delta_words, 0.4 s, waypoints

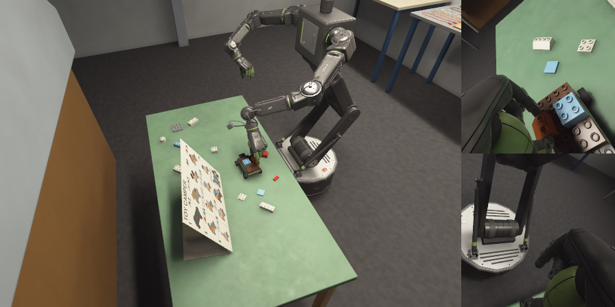R 61 898 1643, -1 100 0, 90 1 -43, 26, tips 15 19 125, 15 75 125, 6 44 74, -10 40 66, -22 39 60. L 70 955 949, 0 100 0, -39 0 92, 16, tips 15 -26 124, 15 -69 125, 7 -45 62, -10 -43 56, -22 -41 51. Base. Camera 1773, -3 69 72, 100 5 0

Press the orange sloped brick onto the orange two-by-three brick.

R right 0 open 1t500500500i500500500m500500500r500500500l500500500 L right 12 up 23 away 15 cw 8 open 10t500508500i500493500m500502507r500503504l500501503 B500500500
